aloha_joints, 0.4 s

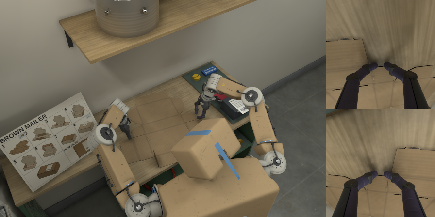R joints 117 15 -123 62 -61 35 -39, 549 -197 18, 9 21 -97, -100 -1 -10, 14, tips 0 -15 146, 0 15 146. L joints 120 17 -127 68 -55 35 -32, 543 203 18, 11 -21 -97, 99 2 11, 13, tips 0 15 146, 0 -15 146. Torso joints 330. Base. Camera -385 334 1269, 62 -22 -75, -32 -95 0
[2.091, 0.303, -2.215, 1.188, -0.967, 0.603, -0.567, 0.10, 0.000, 0.015, 0.146, 0.000, -0.015, 0.146, 2.040, 0.264, -2.140, 1.075, -1.070, 0.606, -0.682, 0.11, 0.000, -0.015, 0.146, 0.000, 0.015, 0.146, 0.330, 0.000, 0.000, 0.000]

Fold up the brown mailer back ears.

[2.076, 0.286, -2.199, 1.191, -0.965, 0.585, -0.542, 0.12, 0.000, 0.015, 0.146, 0.000, -0.016, 0.147, 2.026, 0.236, -2.133, 1.061, -1.064, 0.599, -0.668, 0.11, 0.000, -0.015, 0.146, 0.000, 0.016, 0.147, 0.330, 0.000, 0.000, 0.000]
